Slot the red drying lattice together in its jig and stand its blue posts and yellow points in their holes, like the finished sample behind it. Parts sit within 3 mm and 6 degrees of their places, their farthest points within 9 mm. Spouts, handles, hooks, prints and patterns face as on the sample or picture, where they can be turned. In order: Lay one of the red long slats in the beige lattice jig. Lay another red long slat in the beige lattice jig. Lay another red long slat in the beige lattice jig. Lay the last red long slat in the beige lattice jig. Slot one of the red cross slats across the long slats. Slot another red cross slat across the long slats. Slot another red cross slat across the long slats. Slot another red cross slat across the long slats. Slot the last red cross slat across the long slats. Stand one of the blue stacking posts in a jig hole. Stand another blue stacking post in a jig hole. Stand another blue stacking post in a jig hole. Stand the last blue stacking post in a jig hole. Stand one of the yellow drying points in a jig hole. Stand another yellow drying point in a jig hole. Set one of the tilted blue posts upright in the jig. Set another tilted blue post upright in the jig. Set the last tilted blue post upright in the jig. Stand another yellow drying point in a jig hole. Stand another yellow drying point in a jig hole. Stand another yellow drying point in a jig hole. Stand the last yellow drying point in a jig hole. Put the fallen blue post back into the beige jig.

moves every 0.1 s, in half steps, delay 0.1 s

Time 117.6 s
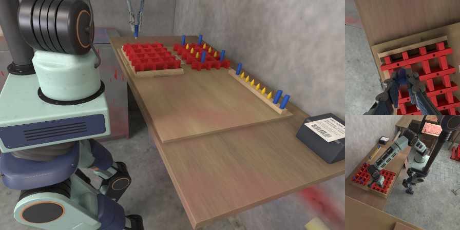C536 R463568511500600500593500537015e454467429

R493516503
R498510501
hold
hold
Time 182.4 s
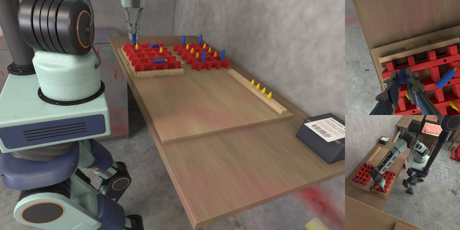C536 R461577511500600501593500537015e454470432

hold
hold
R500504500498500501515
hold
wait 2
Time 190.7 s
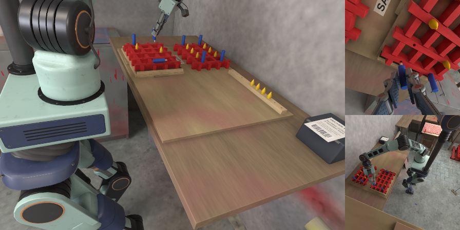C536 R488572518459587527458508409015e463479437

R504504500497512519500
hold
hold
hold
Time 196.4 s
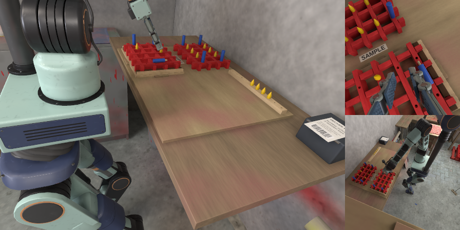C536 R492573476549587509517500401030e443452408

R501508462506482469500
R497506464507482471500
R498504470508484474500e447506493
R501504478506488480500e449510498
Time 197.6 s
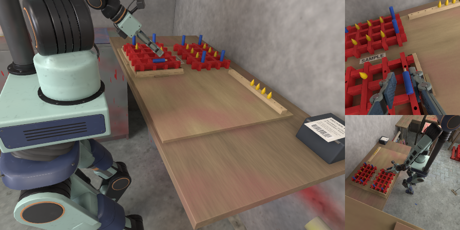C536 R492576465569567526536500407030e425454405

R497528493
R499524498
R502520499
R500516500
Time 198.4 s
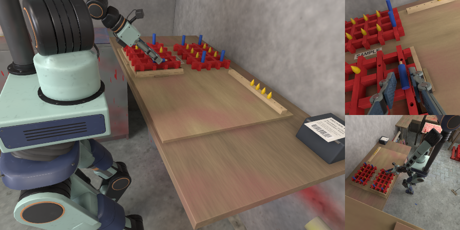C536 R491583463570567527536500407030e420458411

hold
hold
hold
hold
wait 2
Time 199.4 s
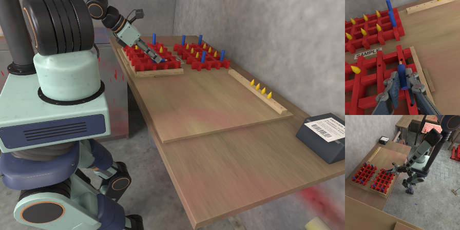C536 R491583463570567527536500407015e420458411

Re529490501
R500490500
R502480499499500503500
R504478498496502515500
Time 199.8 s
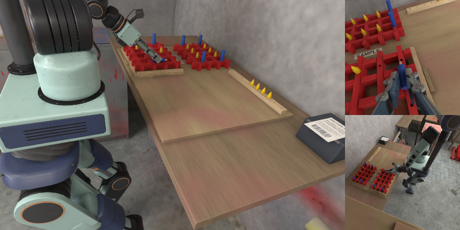C536 R491582463570567527536500407015e425456411

R509482500491504530500e574462455
R511484504490504537500e587464453
R512482503490504537500e577474457
R512484503490504537500
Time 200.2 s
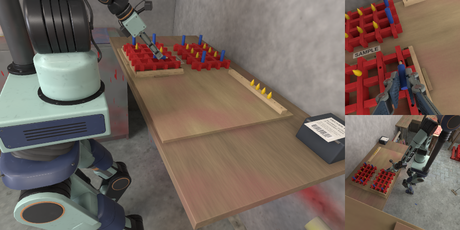C536 R493578463557579521533502406015e438449402

R512486503490504537500
R513488505490502537500
R512488503490502537500
R512490503490502537500
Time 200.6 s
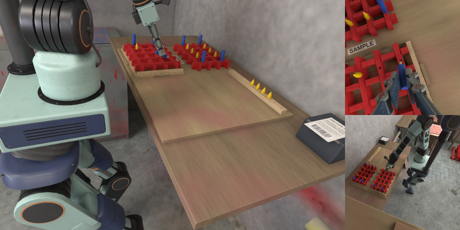C536 R495574465534593514530504405015e451447396

R515492504490504537500
R515494504490504537500
R515496504490502537500
R515496504490502537500
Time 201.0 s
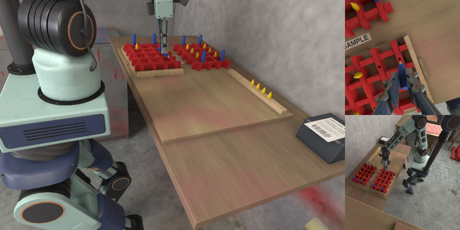C536 R499572466507600506526504403015e462449399

R518498505490504537500
R517500504492504536500
R519502503492504536500
R519504503490504537500
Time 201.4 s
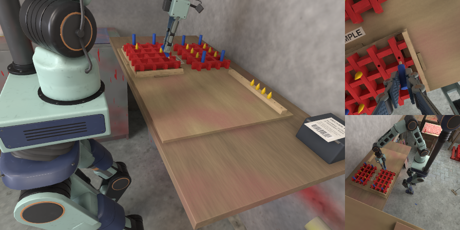C536 R502571467479598499523504403015e474456407

R519506505489504535500
R519506505489504535500
R519508503492504536500
R517510504492504536500
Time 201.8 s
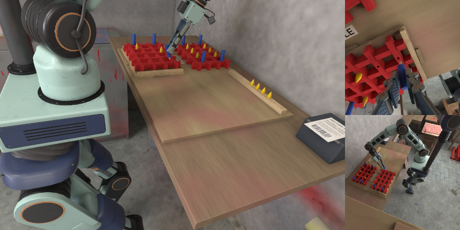C536 R506572468453588493519502402015e489468414

R515510504491504534500
R510508502494502520500
hold
hold
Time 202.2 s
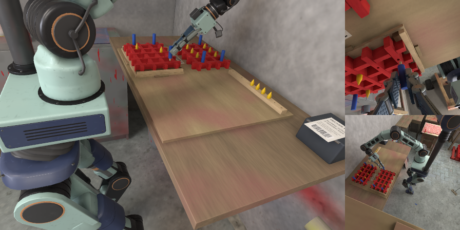C536 R510574469434575489517500401015e501483419

hold
R500502504
R500502509
R499502507
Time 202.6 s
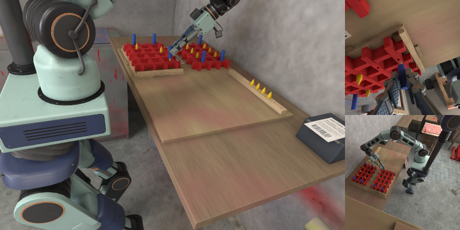C536 R510573469435575489517500401015e501483419

R499504503
R500508500
R500512500
R500512500
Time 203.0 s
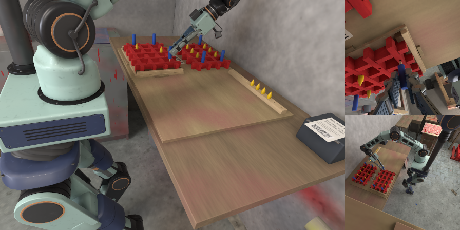C536 R510575470435575489517500401015e502484420

R500512500
R500514500
R500514500
R500510500
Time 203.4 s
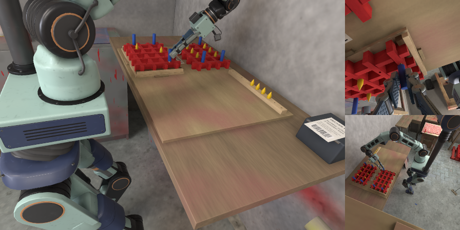C536 R510577470435575489517500401015e502485420

hold
R500502500
hold
R500502500500502500514
hold
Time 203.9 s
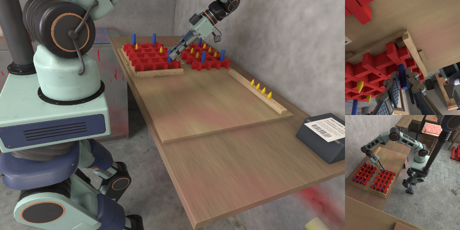C536 R510578470434575489517501401015e502485421

hold
hold
hold
hold
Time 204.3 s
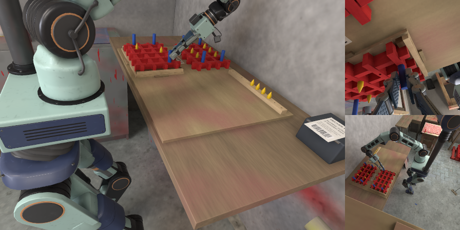C536 R510578470434575490516501401017e503485420

R500500500
hold
R503498501
R512486501
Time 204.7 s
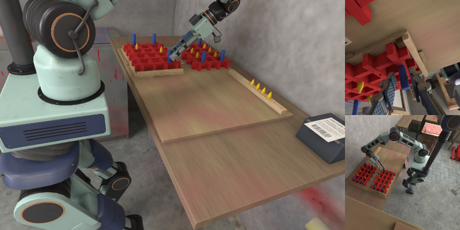C536 R510579470434575490516501401029e503485420

R520472502
R518456501500498500500
R513446499499494498500
R525452491501484493500
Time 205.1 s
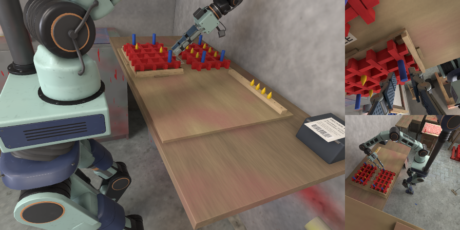C536 R513571470435575489517500401029e503485420

R541468484502472490495
R549488483501468488500
R551504482503466488500
R549510483506466489500
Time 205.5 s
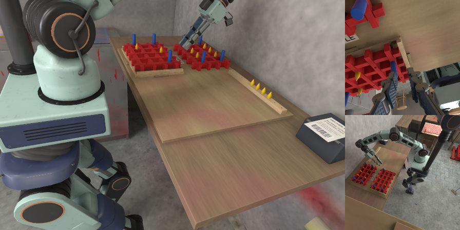C536 R522566467444580478536500407024e503486421

R549510483506466489500
R551510482506466489500
R552510484508466488500
R552510484508468488500
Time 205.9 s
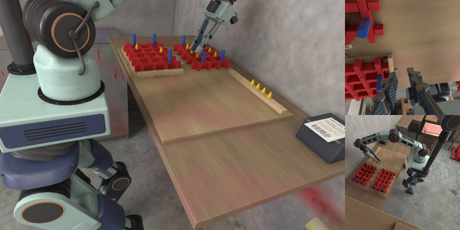C536 R533568463458586470559501419024e503489422

R551510482509468490500
R549510483509466490500
R551510482510466489500
R549508483511466491500
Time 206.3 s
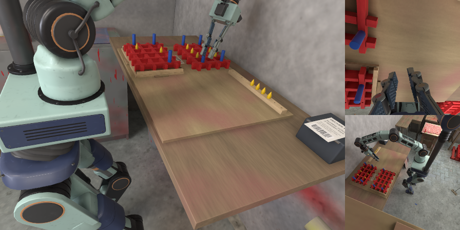C536 R544570460473591467577500437024e504488421

R551508482512468493500
R550510485512468493500
R550510485510466493500
R550510485511466495500
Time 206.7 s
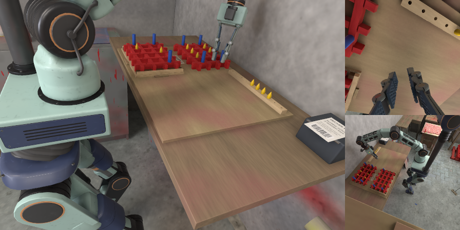C536 R555572456486595471591501458024e504484418

R550510485514468496500
R551510482514468496500
R549510483514466496500
R550510485514466496500
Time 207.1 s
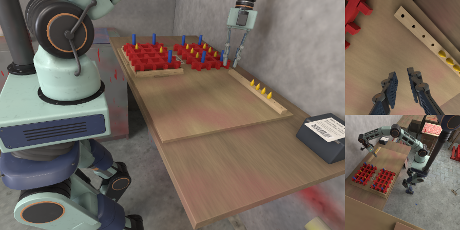C536 R566575452495597477598501482024e507482413

R550508485514466498500
R552508484515466500500
R549510483513468501500
R549512483513468501500
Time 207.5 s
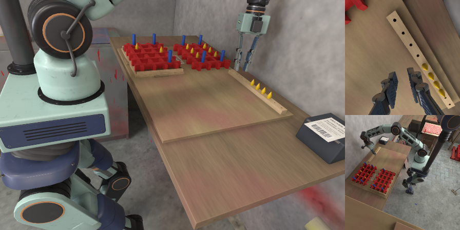C536 R577577449500599488600501507024e511482406

R548510485513468501500
R544510485512470503500
R535508489510476502500
R525506491507484501500
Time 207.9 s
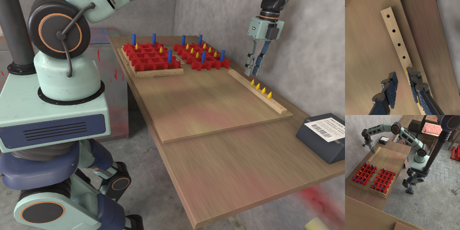C536 R587579446500600497595501530024e517485400

R515502495504490500500
R507504497503494501500
R502506499
R501504502
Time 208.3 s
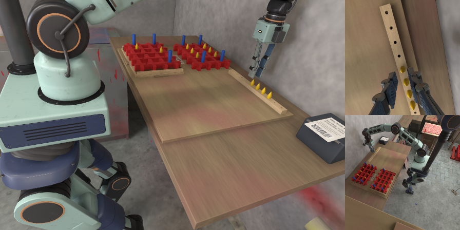C536 R590580445499600500593500537024e520488397

hold
R500500500
hold
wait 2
R500512500
